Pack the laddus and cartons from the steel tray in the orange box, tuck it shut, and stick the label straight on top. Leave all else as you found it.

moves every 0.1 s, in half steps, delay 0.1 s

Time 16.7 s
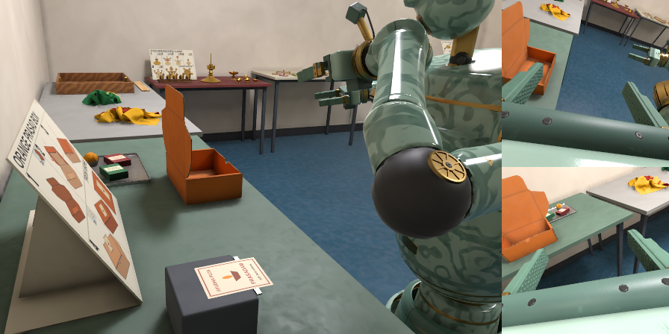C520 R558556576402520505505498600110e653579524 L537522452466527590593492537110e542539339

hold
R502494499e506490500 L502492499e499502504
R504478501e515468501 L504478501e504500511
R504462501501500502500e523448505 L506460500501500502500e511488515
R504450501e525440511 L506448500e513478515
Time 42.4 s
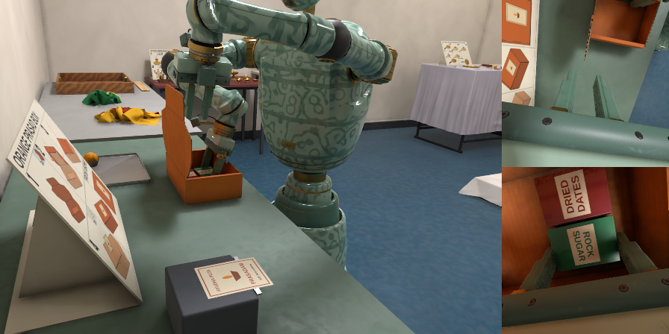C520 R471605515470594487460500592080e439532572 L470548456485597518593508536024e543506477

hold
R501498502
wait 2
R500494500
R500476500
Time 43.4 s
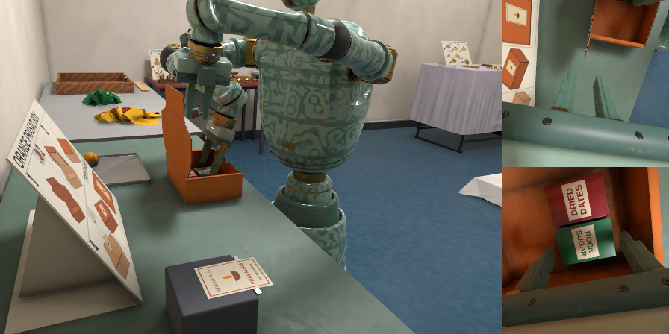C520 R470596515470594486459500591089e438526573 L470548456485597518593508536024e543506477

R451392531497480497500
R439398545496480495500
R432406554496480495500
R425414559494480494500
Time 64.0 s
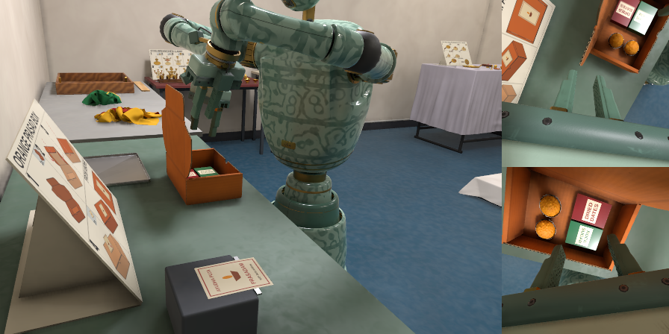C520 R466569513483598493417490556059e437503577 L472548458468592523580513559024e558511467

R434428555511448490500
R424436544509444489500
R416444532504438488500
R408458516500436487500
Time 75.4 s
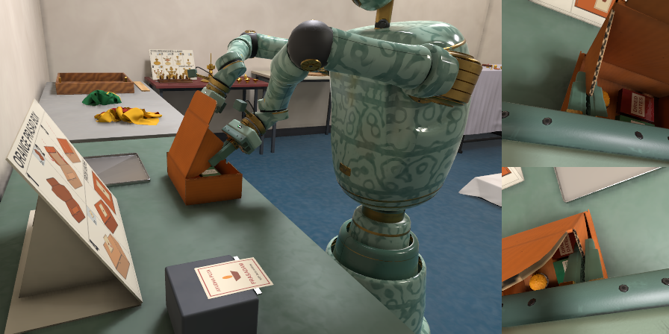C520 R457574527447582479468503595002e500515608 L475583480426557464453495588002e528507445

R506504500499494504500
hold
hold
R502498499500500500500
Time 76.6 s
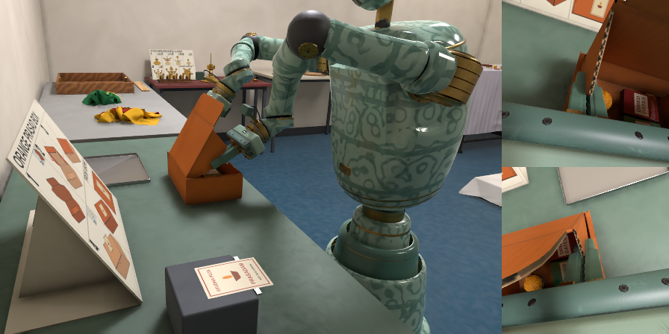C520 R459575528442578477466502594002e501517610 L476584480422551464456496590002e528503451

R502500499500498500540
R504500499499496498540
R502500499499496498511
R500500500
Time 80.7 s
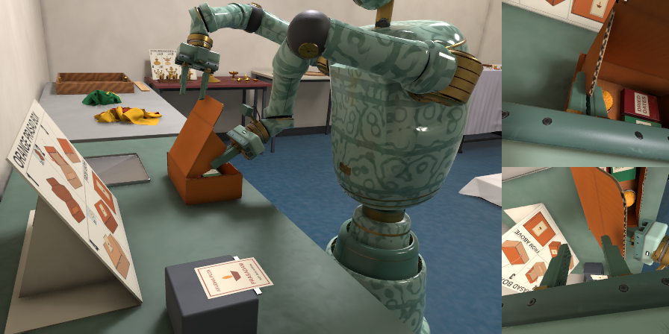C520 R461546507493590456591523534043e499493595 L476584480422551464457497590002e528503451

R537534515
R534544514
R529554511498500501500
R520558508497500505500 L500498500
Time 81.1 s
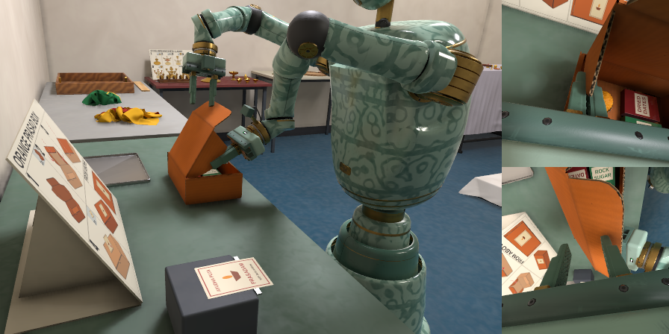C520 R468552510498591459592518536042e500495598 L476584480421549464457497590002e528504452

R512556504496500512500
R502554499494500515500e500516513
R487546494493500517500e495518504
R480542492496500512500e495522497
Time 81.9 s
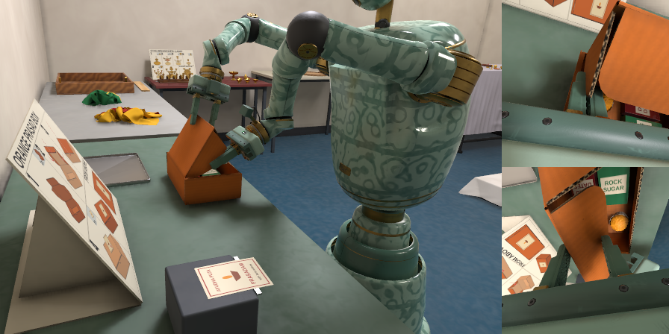C520 R466566510485588454588533535044e499501601 L476585480421550464456497590002e528504452

L500498500500500500528
L502498499
hold
hold
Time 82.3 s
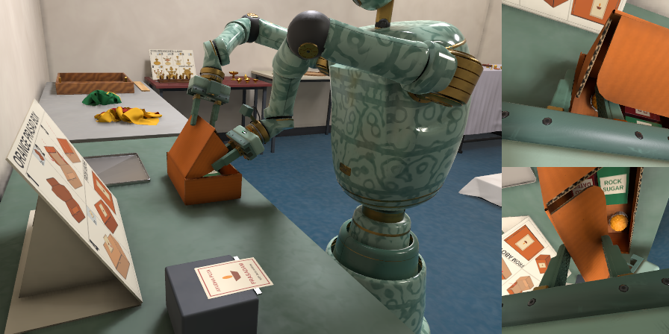C520 R467567510486588454588533535044e499501601 L476584480421550464456497590030e528504452

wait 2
L509500503
L527498512
L546494518
L563494519e505482534
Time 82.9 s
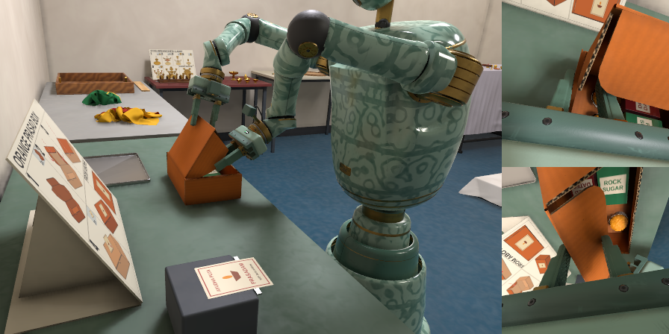C520 R467567510486588454588533535044e499501601 L479584481421550464456497590030e528503453

L565496506e507480534
L554496478e508474512
R503506501499500503500 L540498449501498497500e509470489
R507516502494500513500 L531500427504496494500e511468465
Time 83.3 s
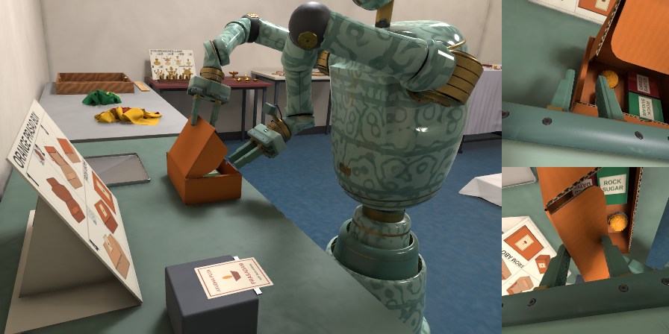C520 R467567510486588454588533535044e499501601 L492583480421550464457497590030e530497457

R514524504491500524500 L524500420511492488500e514466428
R521530506489500531500 L514502428525488475500e524476374
R523532505486498534500 L506502435539484466500e540488335
R525534504484498535500 L501502434549486465500e565502314
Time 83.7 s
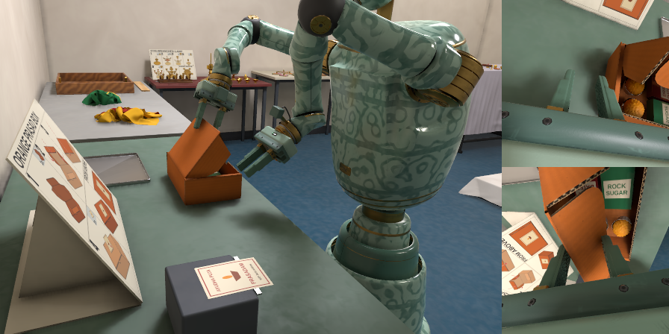C520 R469570511473582450582547533044e500503605 L496584467428561465452493587030e533492443

R524534503483498533500 L500500430555490469500
R522534501483500533500e502546520 L498500425560494476500e616546314
R519532500483500533500e510576524 L498500418563498488500e642580325
R517530501485498530500e515592527 L500502411564500502500e665602351
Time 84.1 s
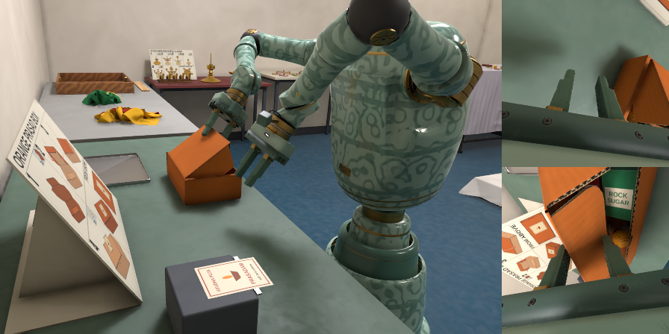C520 R473578512455568442567569527044e501514611 L496584452447584489442473577030e550496404

R516528503490498522500 L501500407562498515500e673610386
R514520504497500505500 L502500405557496527500
R512512504504500486500 L502498398552492537500
R509508503508500474500 L507498399546486544500
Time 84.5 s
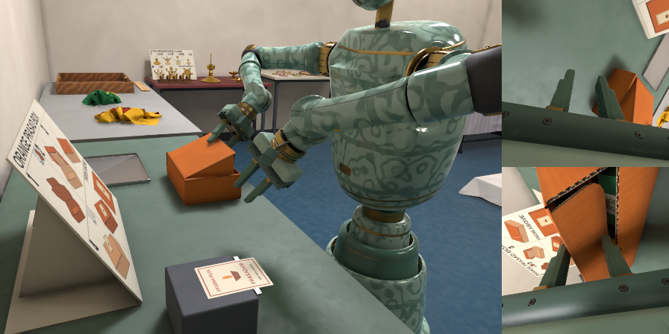C520 R476583513446557438556579523044e503527615 L496584433440576525445438556030e584517380

R508504504513500468500 L512496397540482546500e594522492
R508504504514500466500 L520496394535480548500
R506506504514500466500 L523494391531476549500
R505506503514500466500 L531494395526474548500e550534505
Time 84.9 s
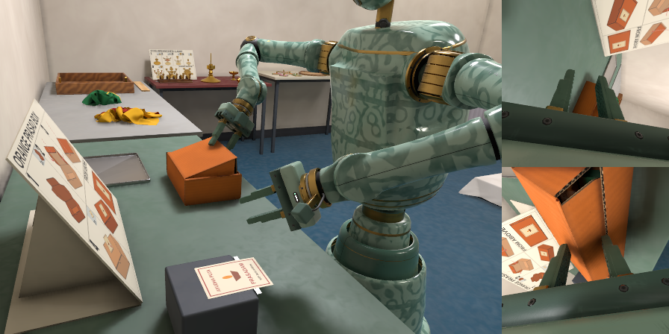C520 R478584513459572443571564529044e502519612 L499583411416543534466410528030e605523377

R506508504514500466500e489462472 L529494402520472542500e531532505
R508512504513500464500e489476472 L524496425513474532500e516520503
R507510502510500473500e491488480 L510496461506484519500
L502500487
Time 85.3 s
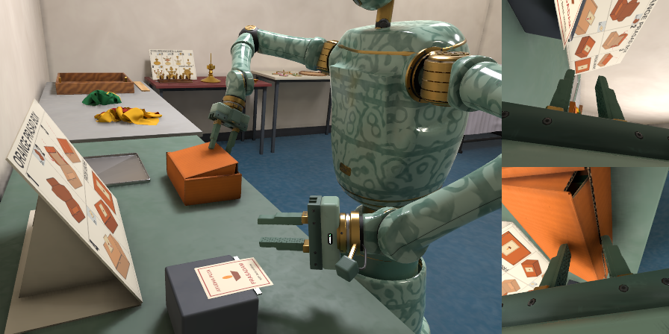C520 R478586514478584451584542534043e499511607 L505582392403511521491401510030e613528378

R503502501
hold
R500498500 L500498500
hold
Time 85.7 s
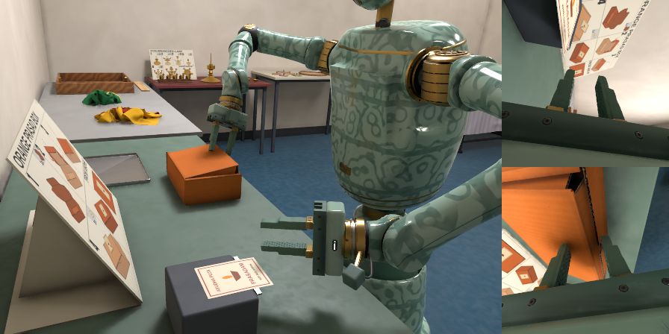C520 R479586514483586452586537535043e499510606 L505582390402508519494401509030e613528378

hold
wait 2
R505508503503500491500 L485508511505490509503
R508516504507502483500 L468518519509480516500
R505526503510502478500 L466526518511468513500
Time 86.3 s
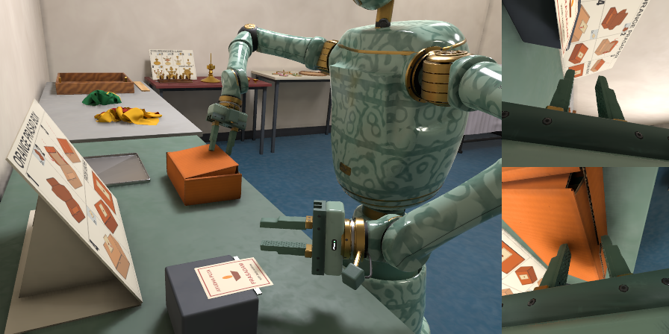C520 R479587514485587453587534535043e499510605 L504582390402505517496400507031e611529378

R505526503508502480500 L475524508508460506500
R503522503 L502518487507454489500
R503518501 L529512465506454475500
R503516501501500497500 L550506448508456461500
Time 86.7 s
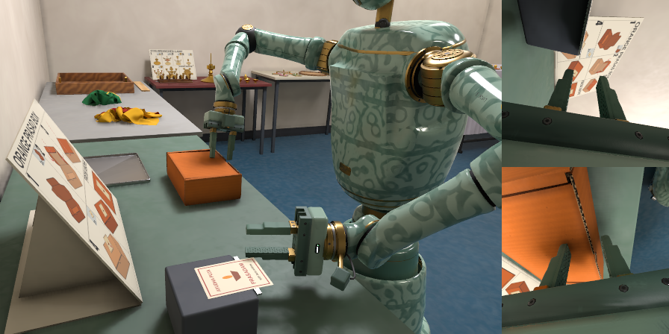C520 R480591514495590457591522535043e497511602 L499587391400502490498400500033e602535378

L556504439511462456500
L547502451512474460500
L533500466510484472500
L515498482505492484500
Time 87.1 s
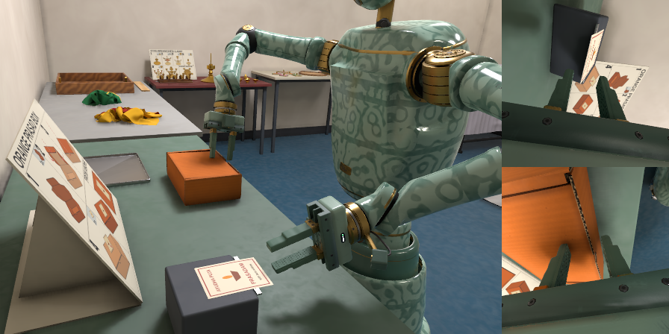C520 R480591514494590457591522535044e497511602 L510588380411530466472405489033e614529378

hold
hold
L498500501
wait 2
L498500501
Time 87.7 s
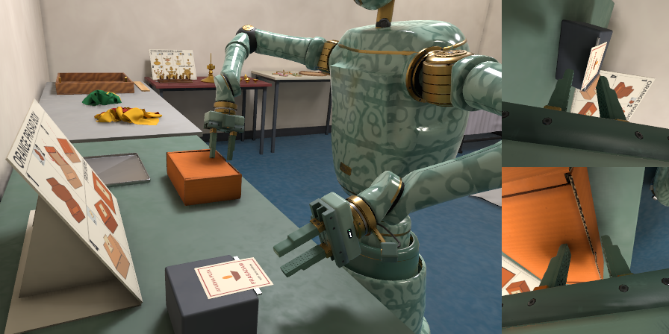C520 R480591514494590457591523535044e497511602 L512587378415537464465407486033e617528378

L496502501
hold
hold
hold
R503506501 L488502496502502499500
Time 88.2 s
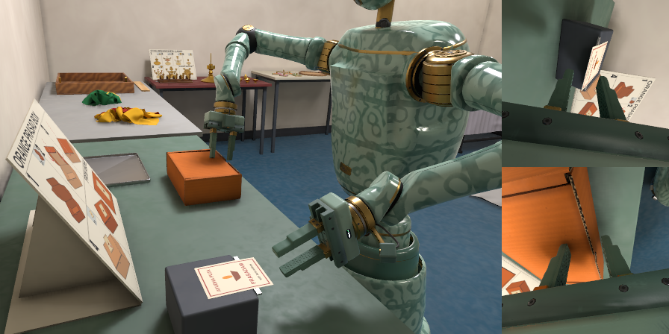C520 R480591514494590457591523535044e497511602 L512588378414537464466407486033e616528378

R505496503 L476506491
R507482502 L469508489500502500500
R508470504 L472508490
R507470502 L473508490500502500500
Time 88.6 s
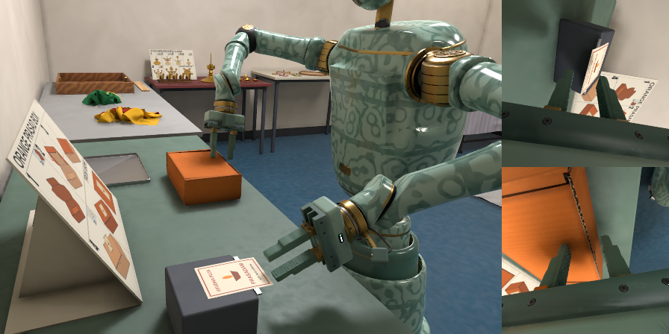C520 R480589515496591458591521535043e498509603 L507589376414538465465407486033e611529378

R504478501 L477508493
R502488499 L486504496e483500499
Le491494499
hold
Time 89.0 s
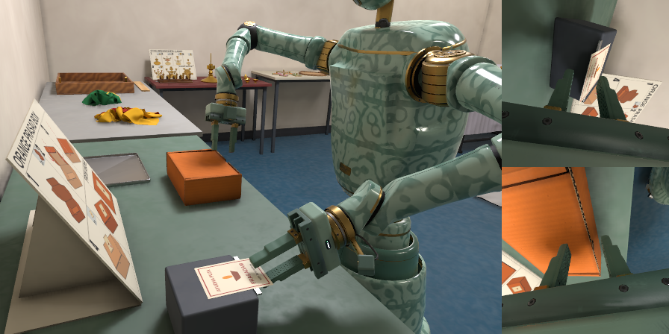C520 R481585515496591458591521536043e498508603 L503591375414538466465407486033e608529377

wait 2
L500500500
hold
R501500502500500500460 L500500500500500500467
R501500502500500500460
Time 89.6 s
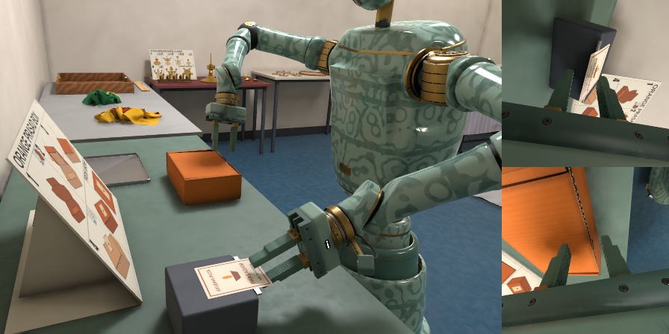C520 R481585515496591458591521536043e498508603 L503591375414538466465407486033e608529377

R500498500500500500469
hold
R499502498 L505504503501500497500
L510482505500500500500
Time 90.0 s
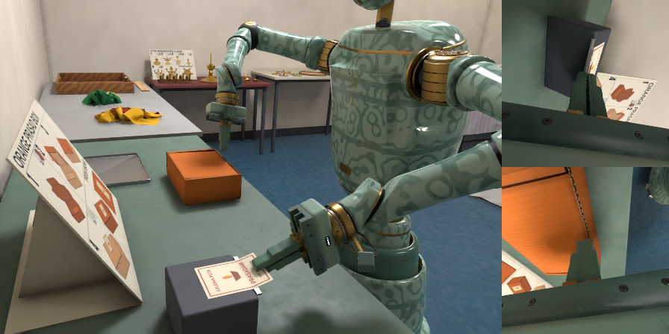C520 R481585515496591458591521536000e498508603 L503588375413535465467406487001e608528377

L516460510501502502500
L522430516497502505500
R503496501 L514432529496500506500
L497454549497500505500
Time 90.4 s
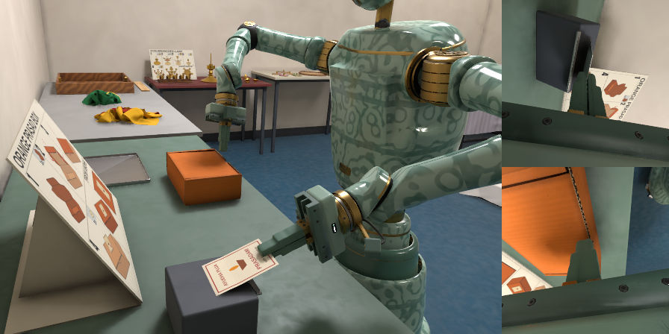C520 R481585515496591458591521536000e498508603 L505580376412533465469406488000e614527378

L483474575
L476484599501500502500
R498500513504496499500 L474490614e409510498
R492500534511486496500 L473492616e392514506
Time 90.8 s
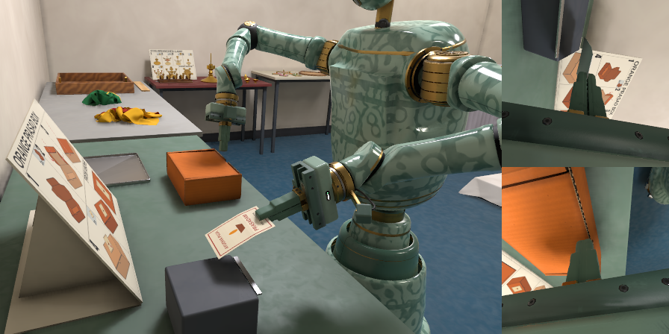C520 R481585515496591458591521536000e498508603 L503573391411530465472405489000e609527377

R483496552516474497500 L471490617e385520515
R478494560519458500500 L471492617498500501500e382530524
R471492552518448509500 L473494616e380536538
R467492534514444516500 L473496616e382544550
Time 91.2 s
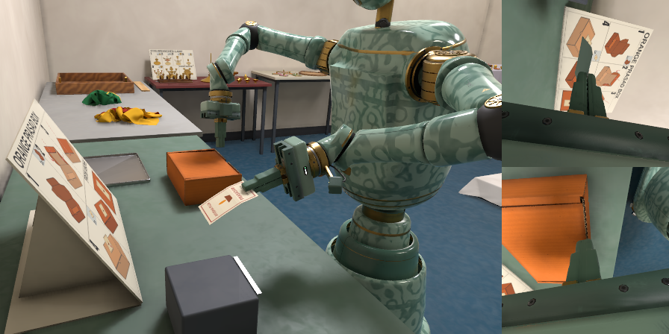C520 R478584524503595468583515553000e500507606 L496572416411530465472405489000e586531380

R465490516512442523500 L473496616499500503500e388550562
R466488505509442527500 L471498617e396556574
R465486497507444527500 L473496614e407560583
R464486493507444527500 L473498616e417562593
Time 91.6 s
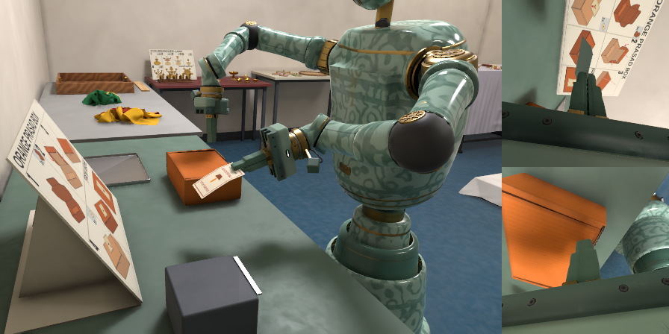C520 R470582529498597478547521586000e499508604 L490571443411529465473404490000e557545397

R465486489507444527500 L473500616e428558602
R467484488507444527500 L473500616e438552607
R470484485506444525500 L473500616e448544610
R470484480506442525500 L474504618499502503500e455536614
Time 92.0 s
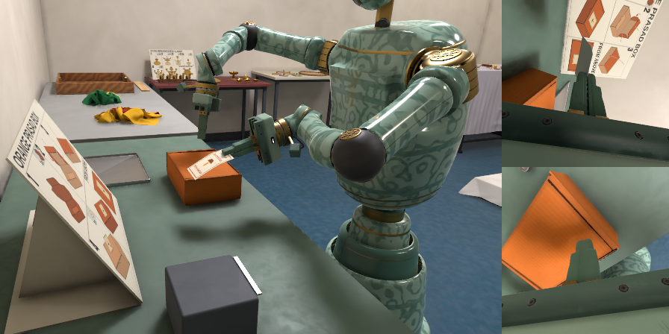C520 R463580527489597480510521597000e498508602 L484571465411529464473404490000e546554413

R471486476506442525500 L473508616e464524613
R474488473506444525500 L475512616e468514614
R479492469508444525500 L474516614501500502500e474502612
R482496466508444523500 L475520609e479494608
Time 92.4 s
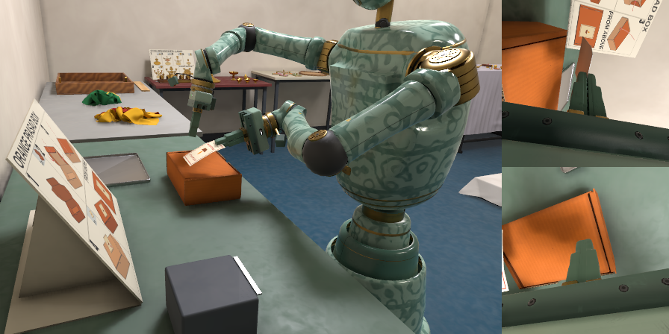C520 R457576521478595478461512591000e496510598 L478574493411528464473404490000e536560444

R485498467506450519500 L478518594
R492500475505462515500 L485514568
R497500484501478510500 L490508541
R499500492499490504500
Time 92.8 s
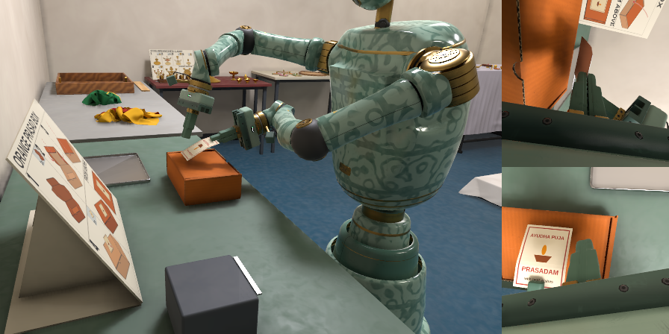C520 R454576515474593475434502575000e494512595 L474577509411528464474404490000e535559458

R499500498501498502500 L499500503
hold
hold
hold
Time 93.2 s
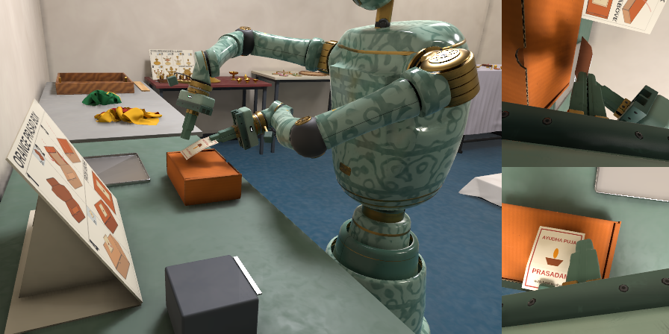C520 R454577514473593474431500572000e494512595 L473577511411528464474404490000e535558460

hold
R501498502 L502500499
hold
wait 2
R504508488 L501510497
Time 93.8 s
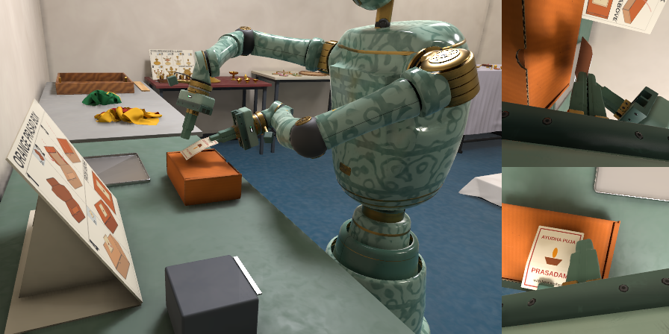C520 R454577515473593474431500573000e494512595 L473577511411528464474404490000e535558460

R511518475e492500477 L503522497
R515528461 L503530497
R517532455 L504530499
R515534461500498500500 L504528499
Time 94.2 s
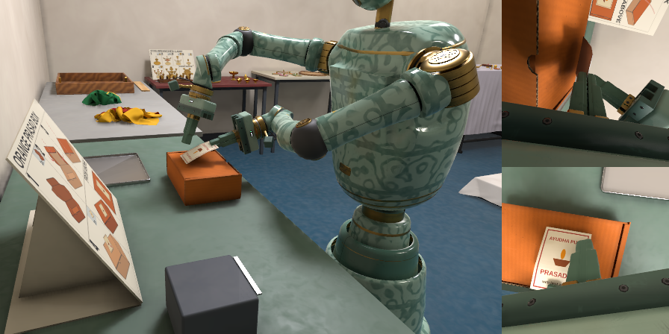C520 R455580510473593474431500573000e493513591 L473581511411528464474404490000e535560459

R510532473 L504524499e503500501
R506528485 L502514499
R504524492
R503522497
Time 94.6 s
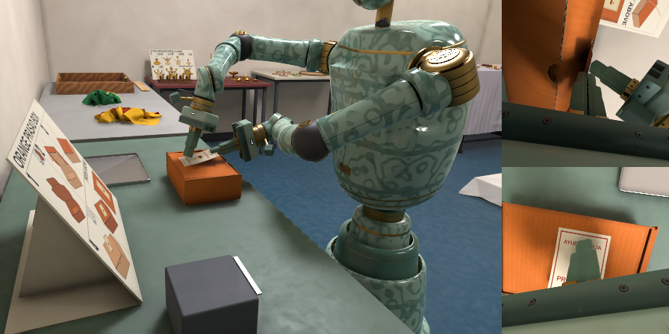C520 R457588504473593474431500572000e491517585 L474586511411528464474404490000e536560460

R502518499
hold
R501514502
hold
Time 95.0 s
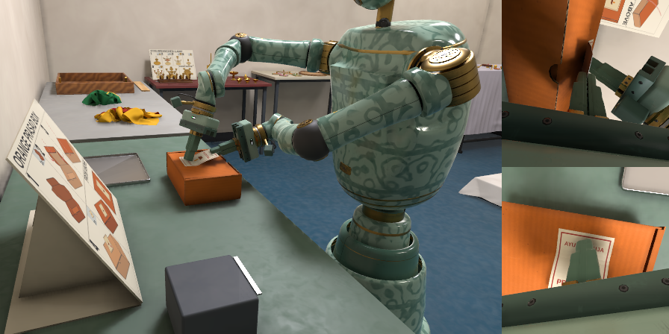C520 R457589504473593474431500572000e491518585 L474586511411528465474404490000e536560460

hold
L502498499498500501513
hold
hold
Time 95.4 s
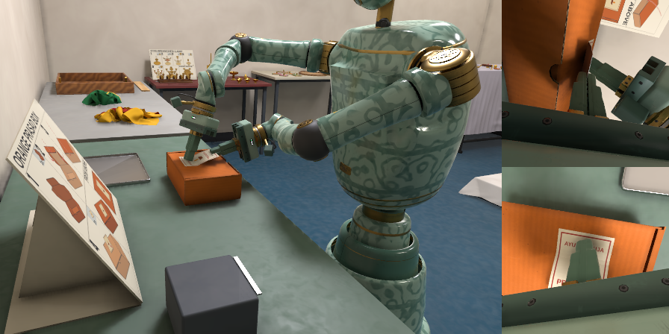C520 R457589504473593474431500572000e491518585 L474586511411528465474404490013e536560460

L500498500500500500500
hold
hold
L500500500e492488503
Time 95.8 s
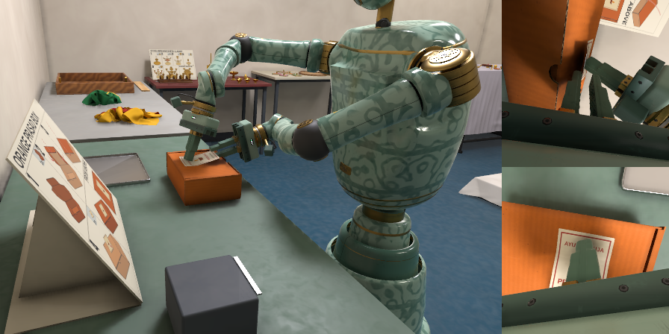C520 R457589504473593474431500572000e491518585 L474586511411527465474404490013e536560460

Le480464504
Le473446509
Le473436513
Le475430519
